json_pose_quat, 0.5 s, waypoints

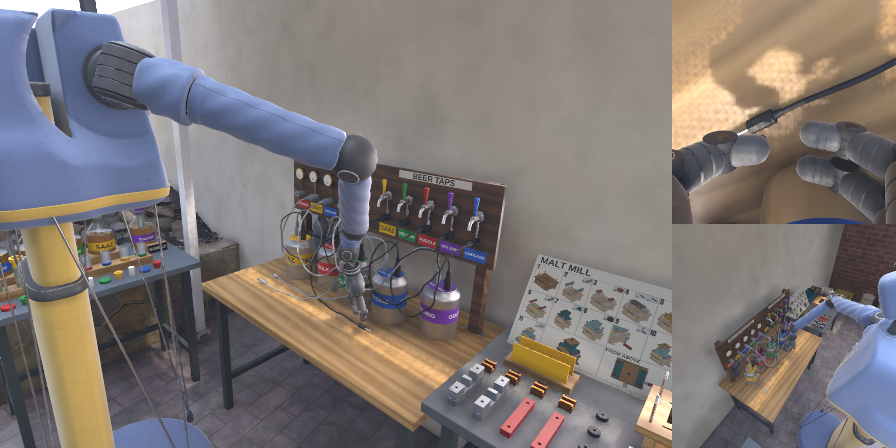R 748 -357 43, 18 -10 -98, 48 88 0, 22, tips 0 -23 158, 15 22 160, -15 22 160. Base. Camera -212 -1355 845, 61 73 -31, 77 -64 2
{"arm": {"position": [0.748, -0.357, 0.043], "rotation": [0.102, 0.246, 0.963, -0.028], "gripper": 0.022, "thumb": [0.000, -0.023, 0.158], "index": [0.015, 0.022, 0.160], "middle": [-0.015, 0.022, 0.160]}, "base": [0.000, 0.000, 0.000]}

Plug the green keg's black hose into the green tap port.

{"arm": {"position": [0.734, -0.367, 0.048], "rotation": [0.086, 0.519, 0.849, -0.038], "thumb": [0.000, -0.023, 0.159], "index": [0.015, 0.023, 0.160]}, "base": [0.000, 0.000, 0.001]}
